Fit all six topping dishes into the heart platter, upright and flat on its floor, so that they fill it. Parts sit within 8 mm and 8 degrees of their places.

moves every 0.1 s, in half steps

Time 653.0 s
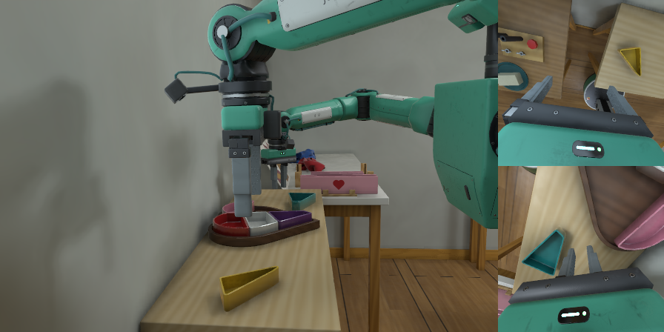C509 R526576600500600499410500457024e606510640 L502537389500600500511500599110e585466350

R557510607502578499500
R544516587502562501500
R530518557500542500500
R516512528500522500500
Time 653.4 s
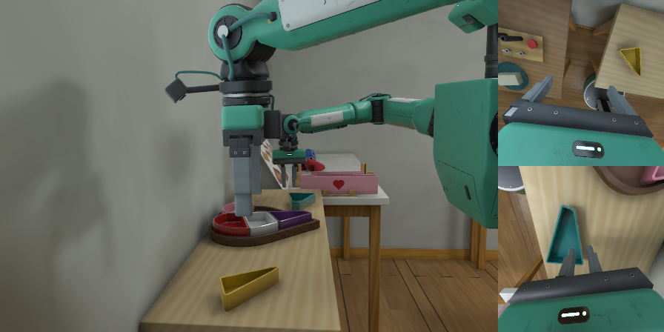C509 R535580616500600499400500498024e622514644 L502537389500600500511500599110e585466350

R506502508
hold
hold
hold
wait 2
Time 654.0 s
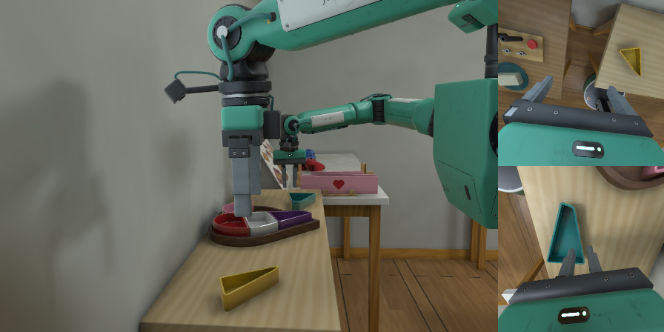C509 R535580617500600500400500499024e623514645 L502537389500600500511500599110e585466350

R501498496
hold
hold
hold
R504516495
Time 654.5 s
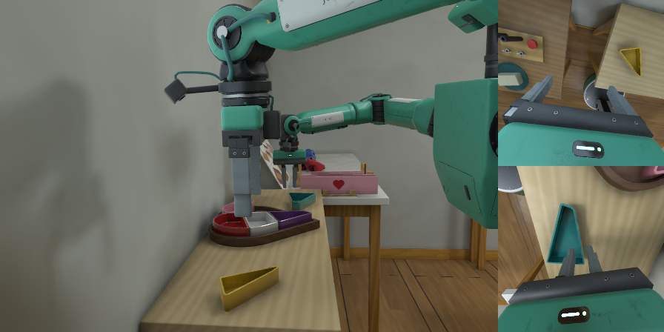C509 R535580616500600500400500498024e623514645 L502537389500600500511500599110e585466350

R505534489500502500500
R505540491
R503538497
R502530499e487496496
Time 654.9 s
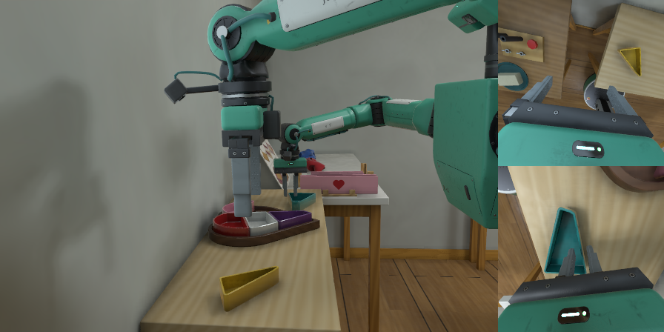C509 R536588615500600500400500499024e622516645 L502537389500600500511500599110e585466350

R502520499e489494496
Re492500498
R502500501
hold
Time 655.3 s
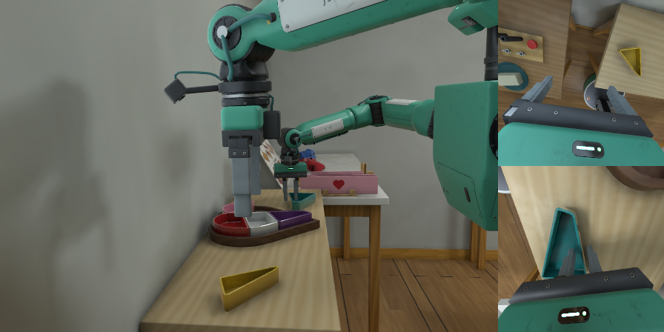C509 R536591615500600500400500499024e621516644 L502537389500600500511500599110e585467350

hold
R501498498500500500476
hold
hold
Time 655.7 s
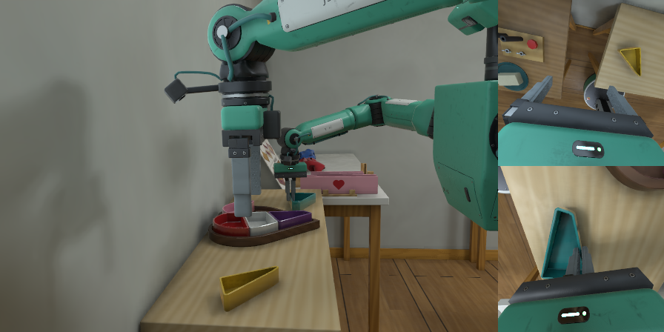C509 R536591615500600499400500499005e621516644 L502537389500600500511500599110e585467350

hold
R502494501
R502470499
R501442496500504500500
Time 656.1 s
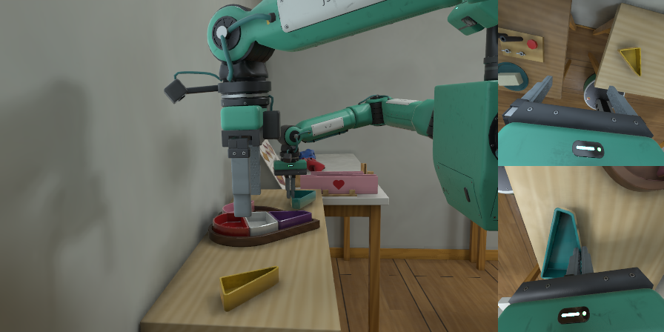C509 R535587615500600499400500500004e622515644 L501537389500600500511500599110e585467350

R498428487500522500500
R493430475500546500500
R484448464500568500500
R479468454500584500500
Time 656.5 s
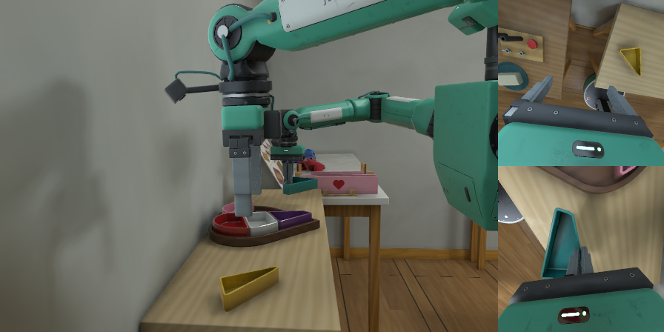C509 R532574609500600499408500540004e619512644 L502537389500600500511500599110e585467350

R477484451500592500500
R479494452500594500500e456484486
R480496450500596500500e453482483
R478498449500596500500e450484480
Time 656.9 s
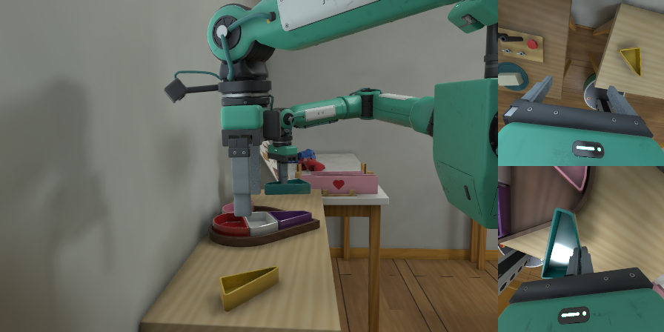C509 R527574598500600500459500591004e610509641 L502537389500600500511500599110e585466350

R478498449500596500500
R478496449500596500500
R480496450500596500500
R480496450499596502500e453486475
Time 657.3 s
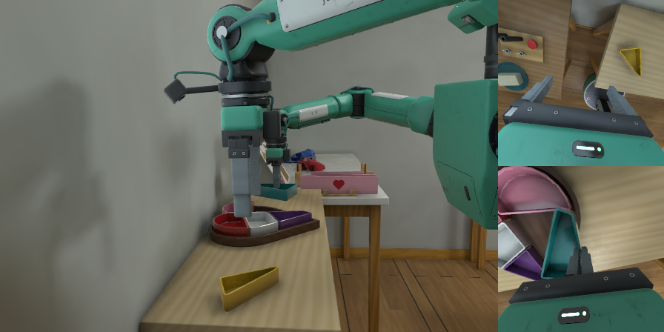C509 R522574587501600500531500595004e600507637 L501537389500600500511500599110e585466350

R477498451499596502500e457486476
R477498451499596502500e454488473
R480502450500596500500e452490471
R481504452499592502500e458492473
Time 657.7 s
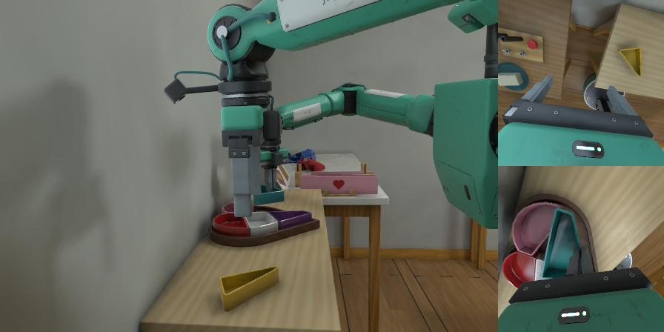C509 R517574577500600501582499557004e591504631 L502537389500600500511500599110e585466350

R484508464499572502500
R491510476498546501500
R497506489498522501500
hold
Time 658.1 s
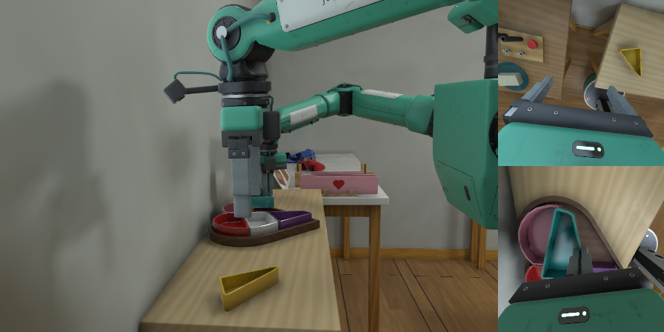C509 R514576572500600500598500521004e586504628 L501537389500600500511500599110e585466350

R502496501500502500500
hold
hold
R502502499
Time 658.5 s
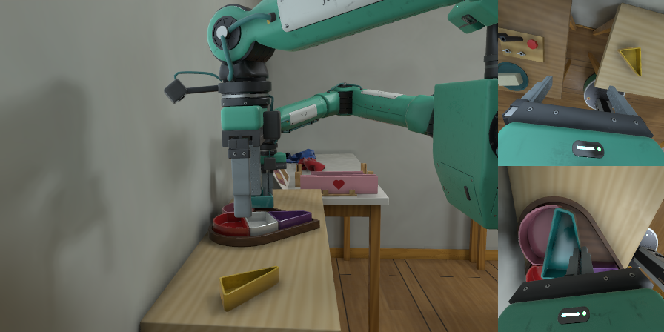C509 R514576572501600500598499521004e586504628 L502537389500600500511500599110e585466350

R501508498500502500500
R500518500
R502528501
R504534501
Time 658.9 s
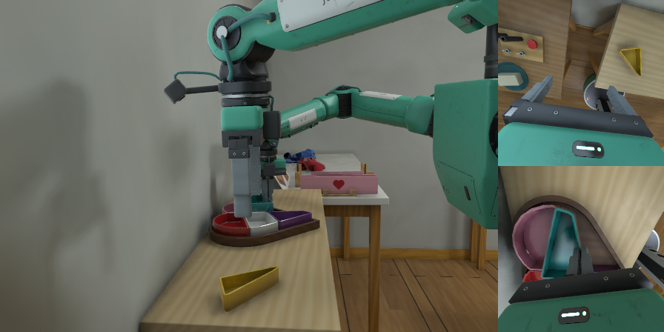C509 R514582572501600500598499520004e585506627 L502537389500600500511500599110e585466350

R502532501
R502526501
R502518501
R502508501
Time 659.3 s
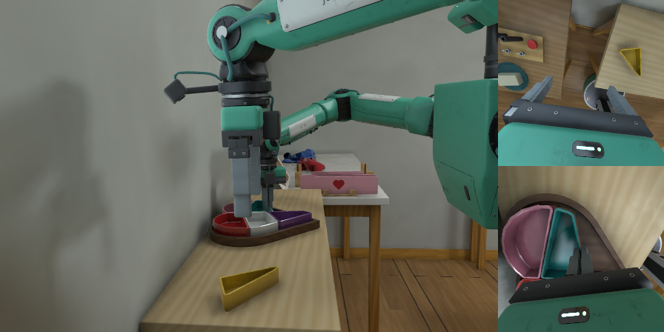C509 R514587572501600500598499520004e584509627 L502537389500600500511500599110e585466350

hold
hold
R502500501500500500520
hold
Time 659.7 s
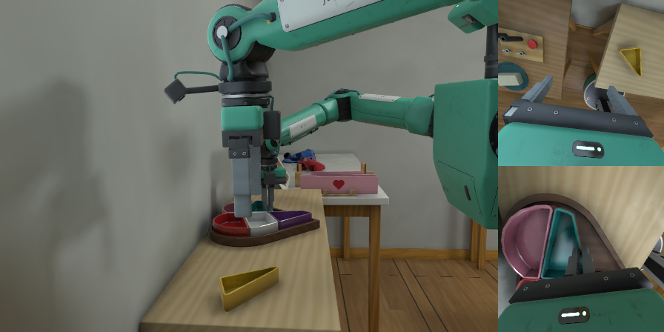C509 R514588572500600499598500520018e584509627 L502537389500600500511500599110e585466350

hold
hold
R502494499
R502470499
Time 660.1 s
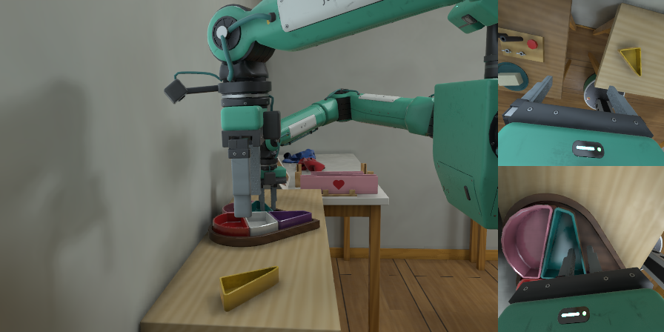C509 R514587571501600500598499520024e584509627 L502537389500600500511500599110e585466350

R502448494500498500500e499474496
R501446471500486500500
R497458443500472500500
R493474408500456500500
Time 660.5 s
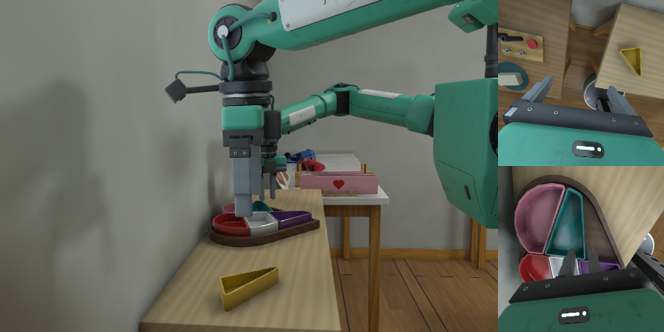C509 R513576562500600499594500534024e582504625 L502537389500600500511500599110e585466350

R492486383500442500500
R493494372500436500500e428492428
R491496372500436500500
R493496372500436500500
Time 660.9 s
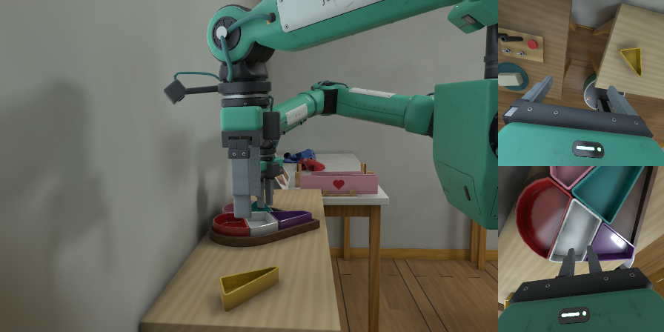C509 R511575534501600500567499575024e566502609 L501537389500600500511500599110e585466350

R493498372499436502500
R493500374498436501500
R493500374498436499500e445506399
R493498374500436500500
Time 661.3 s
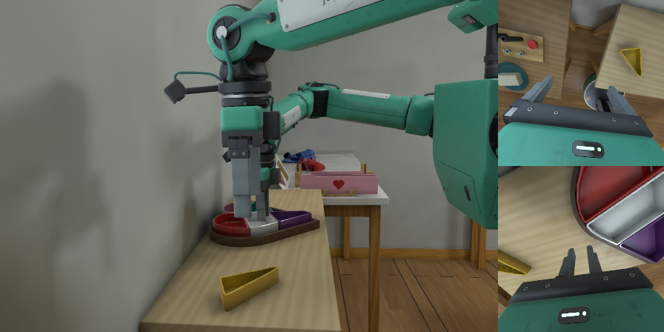C509 R508576506501600501523499597024e553503588 L501537389500600500511500599110e585466350

R493498372499436502500
R493498374498438501500
R492498376498438501500
R492498376499436502500
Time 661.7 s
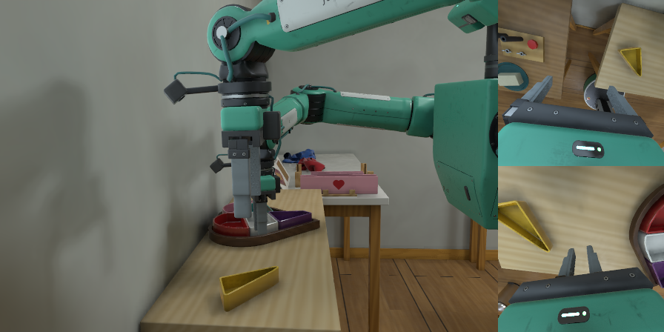C509 R506576477501600500474500597024e544506564 L501537389500600500511500599110e585466350

R493500374499436502500
R493504374498436499500
R493510381498440499500
R493516406499452502500
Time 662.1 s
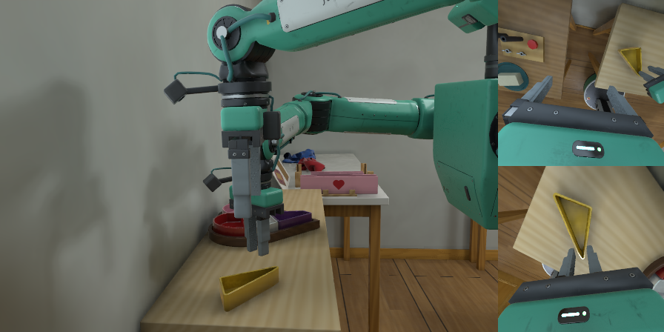C509 R503577450501600500433500574024e543511535 L501537389500600500511500599110e585466350

R496516438499466502500
R498510472498484501500
hold
R501498504499500502500
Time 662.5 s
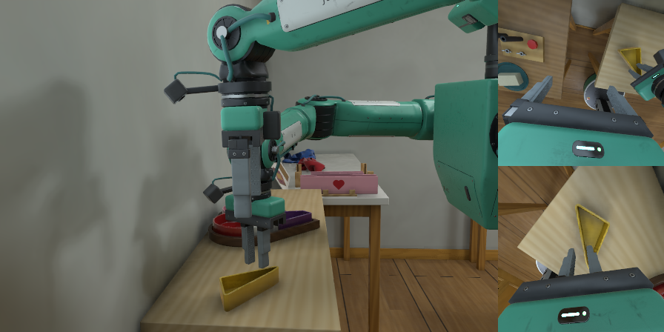C509 R503580444501600500425500566024e544514526 L502537389500600500511500599110e585466350

hold
hold
R501498502
R501498504
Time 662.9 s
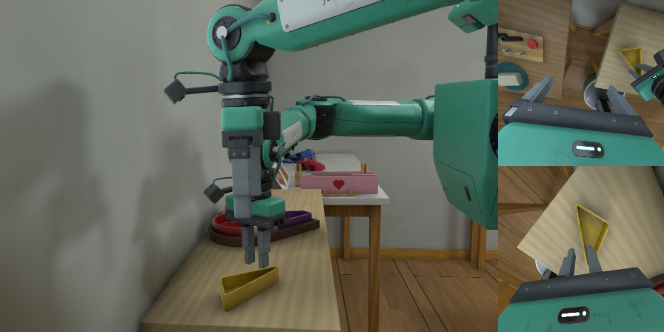C509 R503580444500600500425500566024e544514526 L502537389500600500511500599110e585466350

R500498506
hold
R503498503
hold
hold
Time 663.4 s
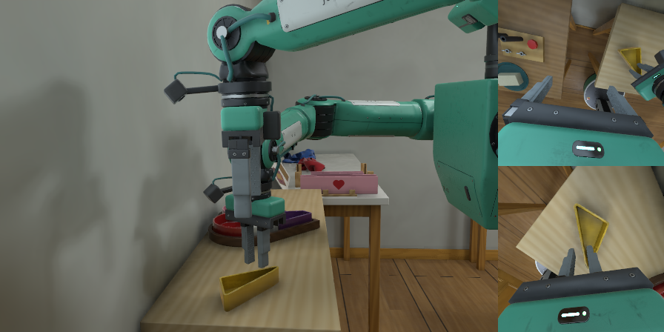C509 R503580444500600500425500566024e544514526 L502537389500600500511500599110e585466350

R501516502
R501532504
R501540502
R501538502
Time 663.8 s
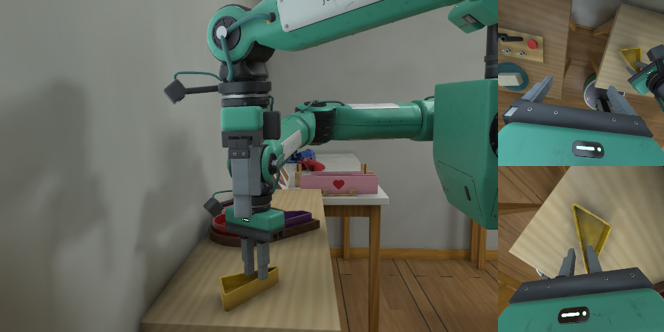C509 R502587445500600500425500566024e544517526 L501537389500600500511500599110e585466350

R501528502
R501518502
R502508501
hold
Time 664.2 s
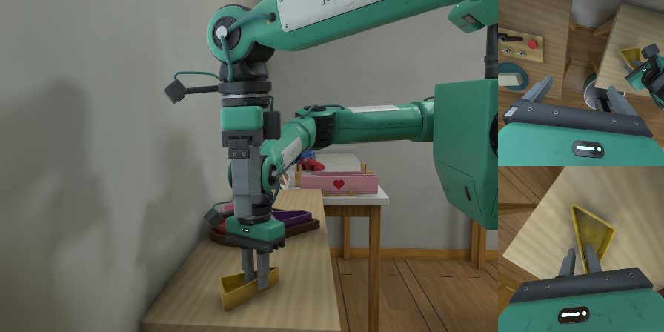C509 R502591444500600500425500566024e544520526 L502537389500600500511500599110e585466350

R503498503
R503498503
hold
hold
R502498501500500500476
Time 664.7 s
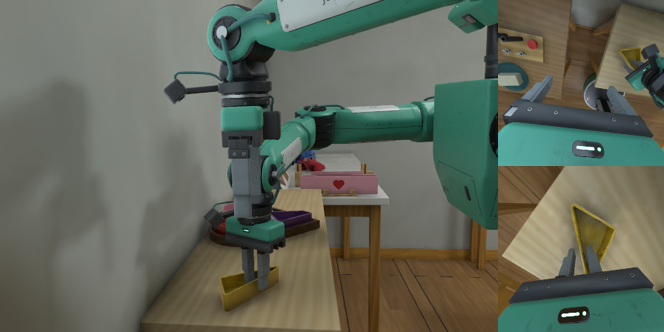C509 R502591445500600500425500566024e544520526 L502537389500600500511500599110e585466350

hold
R503498503
hold
R503482503
